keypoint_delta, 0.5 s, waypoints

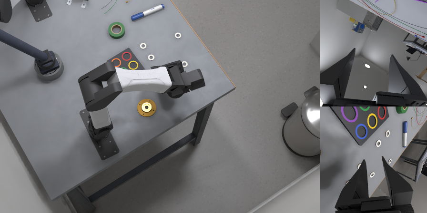R -6 1493 639, -13 73 67, -23 -68 69, 35. L -284 1465 1104, 96 22 16, -23 30 93, 75. Camera 1574, 1 95 33, 100 -1 0

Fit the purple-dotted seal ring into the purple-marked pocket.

R498497589522527435474561429
